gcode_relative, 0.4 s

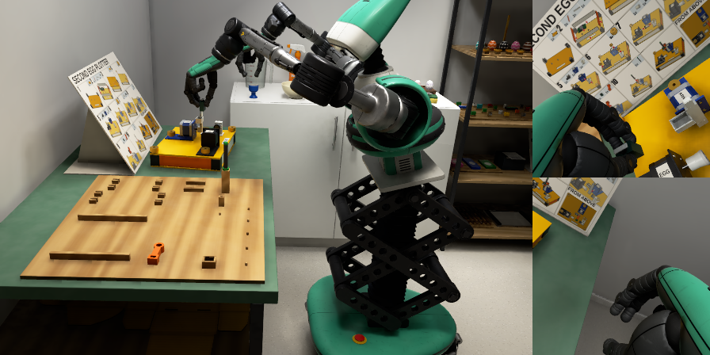R 461 -259 1052, 0 0 -100, 98 -20 0, 26, tips 15 26 124, 23 67 126, 6 67 125, -10 41 66, -22 39 60. L 592 81 1032, 0 2 -100, -99 11 0, 7, tips 15 -35 125, 24 -56 126, 6 -57 126, -10 -42 56, -22 -42 51. Base. Camera 447 1470 1378, -3 -92 -38, -100 2 3

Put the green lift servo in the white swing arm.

T1 G91 G1 X0.4 Y0.0 Z0.1 A0.0 B0.0 C0.0 S26.0
T2 G91 G1 X11.1 Y-53.3 Z-23.7 A0.0 B-0.1 C0.5 S0.0
